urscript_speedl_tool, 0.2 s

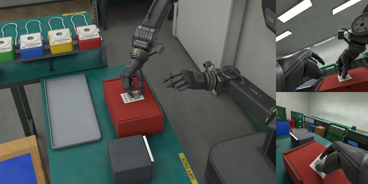R -14 757 884, 19 86 -47, -81 -13 -57, 9, tips 13 24 105, 13 54 105, 5 37 62, -8 34 56, -18 32 50. L 90 706 868, -88 47 0, 43 81 40, 3, tips 13 -33 104, 17 -60 106, 5 -38 52, -8 -36 47, -18 -35 43. Base. Camera 852, -1 65 76, 100 1 0

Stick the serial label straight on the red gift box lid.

speedl(in_tool([0.002, 0.002, 0.002, 0.00, 0.00, 0.00]), a=5) # right
rq_move(227) # right
set_thumb([0.000, 0.000, 0.000]) # right
set_index([0.000, 0.000, 0.000]) # right
set_middle([0.000, 0.000, 0.000]) # right
set_ring([0.000, 0.000, 0.000]) # right
set_little([0.000, 0.000, 0.000]) # right
speedl(in_tool([0.000, 0.000, 0.000, 0.00, 0.00, 0.00]), a=5) # left
rq_move(245) # left
set_thumb([0.000, 0.000, 0.000]) # left
set_index([0.000, 0.000, 0.000]) # left
set_middle([0.000, 0.000, 0.000]) # left
set_ring([0.000, 0.000, 0.000]) # left
set_little([0.000, 0.000, 0.000]) # left
set_base([0.000, 0.000, 0.00])
